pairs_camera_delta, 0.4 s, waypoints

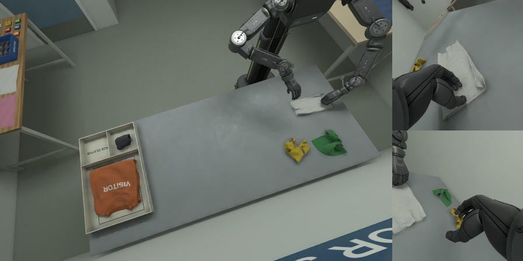R 598 -225 1094, 23 53 82, 57 61 -55, 41, tips 13 12 105, 18 65 105, 4 66 106, -10 66 102, -24 67 92. L 925 -217 1269, 7 35 93, 93 -36 7, 20, tips 12 -24 104, 18 -56 105, 3 -56 106, -10 -56 102, -23 -58 92. Base. Camera 1187, -7 -35 -93

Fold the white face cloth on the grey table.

R: position x=+0 y=+0 z=+0 grip=+1 thumb thumb_x=+0 thumb_y=-1 thumb_z=-1 index index_x=+0 index_y=+0 index_z=+0 middle middle_x=+0 middle_y=+0 middle_z=+0 ring ring_x=+0 ring_y=+0 ring_z=+0 little little_x=+0 little_y=+0 little_z=+0 | L: position x=+26 y=-19 z=+6 rotation rx=-0.1 ry=-1.0 rz=-3.0 grip=+2 thumb thumb_x=+1 thumb_y=+2 thumb_z=+0 index index_x=+0 index_y=+0 index_z=+0 middle middle_x=+0 middle_y=+1 middle_z=-1 little little_x=+0 little_y=+0 little_z=+0
